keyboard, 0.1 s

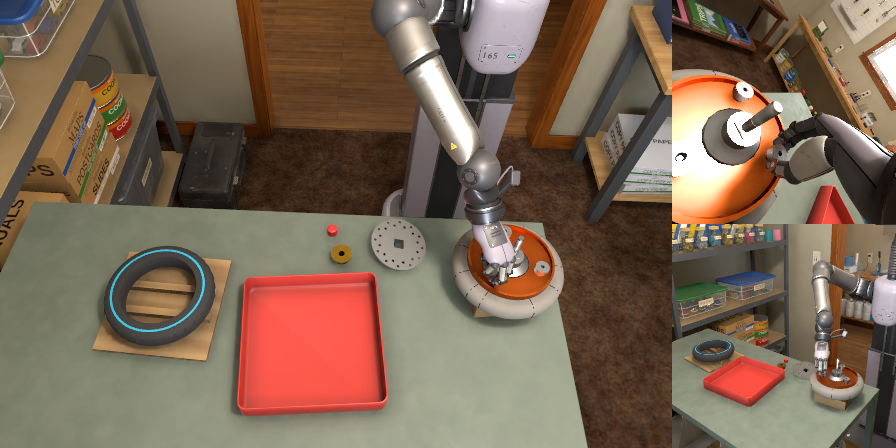R 281 862 515, 0 100 1, 38 1 -93, 17, tips 12 25 104, 20 54 105, 4 55 105, -8 36 47. Base. Camera 984, 0 81 58, 100 0 0

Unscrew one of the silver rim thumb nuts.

> q9 x15
